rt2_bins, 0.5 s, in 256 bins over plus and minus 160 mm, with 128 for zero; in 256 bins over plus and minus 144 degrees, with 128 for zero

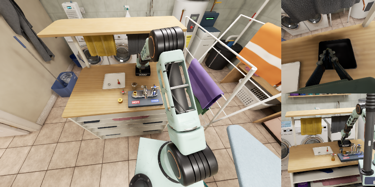R 741 258 75, 62 19 -76, 31 -95 1, 6. Camera -6 146 645, 60 9 -80, 15 -99 0

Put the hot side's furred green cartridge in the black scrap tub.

0 127 128 109 128 128 128 255
